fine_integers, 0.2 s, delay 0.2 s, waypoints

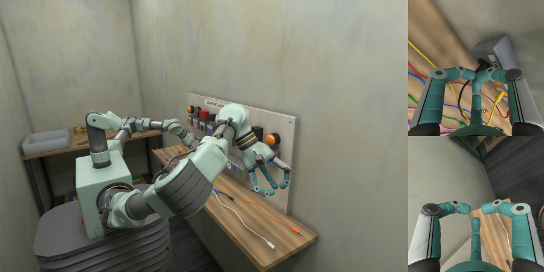R 444 -474 284, 30 -51 -81, -41 70 -59, 23, tips 0 -19 133, 17 9 133, -17 9 132. L 604 349 97, 64 -3 -77, 77 -3 64, 2, tips 0 8 129, 10 -4 132, -8 -3 132. Base. Camera 2 -878 640, 44 84 -31, 88 -47 -4
44383,-47379,28373,-7475,27440,-8912,2254,0,-1932,13273,1689,944,13269,-1669,938,13241,60432,34916,9740,18479,17735,6382,221,0,808,12941,964,-405,13205,-807,-347,13238,0,0,0

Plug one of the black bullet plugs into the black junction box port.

44372,-47389,28384,-7583,27374,-8864,2284,0,-1952,13235,1688,1021,13279,-1742,1017,13257,60452,34912,9753,18364,17857,6451,2343,0,1987,13253,1723,-974,13247,-1719,-1017,13278,-22,0,1
